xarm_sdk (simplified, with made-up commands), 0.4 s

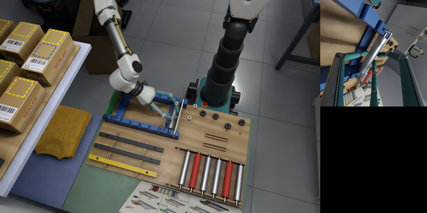R 446 -197 845, 0 74 -67, 0 67 74, 27, tips 0 -25 199, 13 11 198, -14 11 197. Base. Camera 921 -117 1765, -47 -14 -87, -26 96 -2
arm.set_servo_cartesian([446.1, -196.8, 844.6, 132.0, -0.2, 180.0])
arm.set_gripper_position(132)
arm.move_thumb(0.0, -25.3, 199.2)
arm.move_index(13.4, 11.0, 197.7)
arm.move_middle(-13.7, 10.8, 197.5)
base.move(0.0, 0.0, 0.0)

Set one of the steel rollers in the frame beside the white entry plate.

arm.set_servo_cartesian([446.4, -197.1, 840.6, 132.1, -0.2, 179.9])
arm.set_gripper_position(59)
arm.move_thumb(0.0, -20.1, 198.2)
arm.move_index(12.0, 8.3, 196.8)
arm.move_middle(-12.4, 7.9, 197.3)
